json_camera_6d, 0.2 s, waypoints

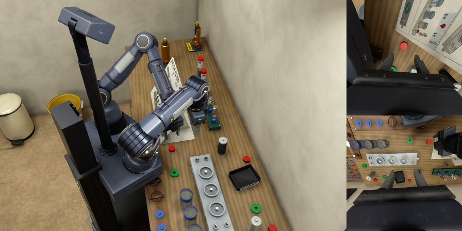R 89 48 1354, 2 68 73, -25 -70 67, 52. L -7 101 1676, 1 68 73, 90 -32 28, 56. Base. Camera 1416, -2 -68 -73
{"right": {"position": [0.089, 0.048, 1.354], "rotation": [-0.969, 0.193, -0.153, -0.246, -0.705, 0.665], "gripper": 0.052}, "left": {"position": [-0.007, 0.101, 1.676], "rotation": [-0.432, -0.657, 0.619, 0.902, -0.325, 0.285], "gripper": 0.056}, "base": [0.000, 0.000, 0.000]}

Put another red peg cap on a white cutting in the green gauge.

{"right": {"position": [0.089, 0.048, 1.354], "rotation": [-0.969, 0.193, -0.153, -0.246, -0.705, 0.665], "gripper": 0.052}, "left": {"position": [-0.008, 0.130, 1.706], "rotation": [-0.431, -0.657, 0.619, 0.902, -0.325, 0.283], "gripper": 0.056}, "base": [0.000, 0.000, 0.000]}
